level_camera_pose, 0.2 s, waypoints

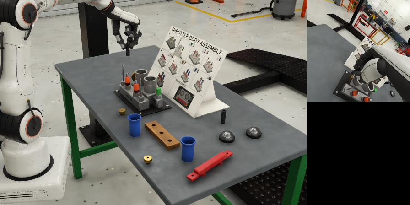R -123 538 1543, 5 100 3, 85 -6 52, 8, tips 22 52 176, 34 79 178, 9 83 177, -15 61 80, -31 59 73. Base. Camera 764, 0 48 88, 100 0 0
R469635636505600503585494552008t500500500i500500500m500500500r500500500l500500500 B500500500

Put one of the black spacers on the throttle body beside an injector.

R464632626504600502585496552000t501507498i499497499m500497499r501500500l501500500
